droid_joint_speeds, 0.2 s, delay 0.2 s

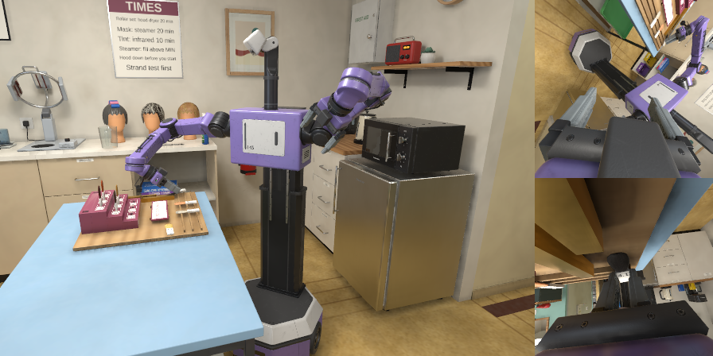R joints 142 96 18 107 -14 -126 -81, 272 -367 43, -57 52 -63, -67 -74 -1, 21. L joints 150 47 26 74 44 -143 48, 450 324 357, -39 -58 -72, -19 -71 67, 94. Torso joints 742. Base. Camera 1437 611 516, -88 -40 -27, -41 91 1

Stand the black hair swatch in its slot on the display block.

[0.24, -0.16, 0.19, 0.25, -0.45, 0.33, 0.14, 1.00, 0.00, 0.00, 0.00, 0.00, 0.00, -0.01, 0.00, 0.00, 0.000, 0.000, 0.000, 0.00]
